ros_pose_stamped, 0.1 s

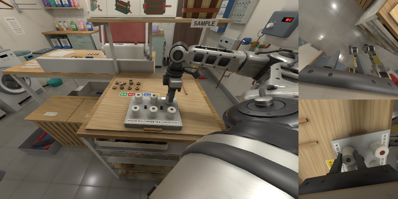R 328 -379 87, 0 1 -100, -75 66 0, 36. L 363 191 143, 0 0 -100, -32 -95 0, 50. Base. Head -40 41. Camera 104 -54 405, 57 -48 -66, -64 -76 0
right_pose: {position: {x: 0.3276, y: -0.3794, z: 0.0865}, orientation: {x: -0.411, y: 0.912, z: 0.002, w: 0.003}}
right_gripper: {position: 0.0356}
left_pose: {position: {x: 0.3631, y: 0.1911, z: 0.1429}, orientation: {x: -0.987, y: 0.161, z: 0.001, w: 0.000}}
left_gripper: {position: 0.0504}
base: {forward: 0.0000, left: 0.0000, turn_left: 0.000}
head: {pan: -0.701, tilt: 0.722}

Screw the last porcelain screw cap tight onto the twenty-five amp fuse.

right_gripper: {position: 0.0476}
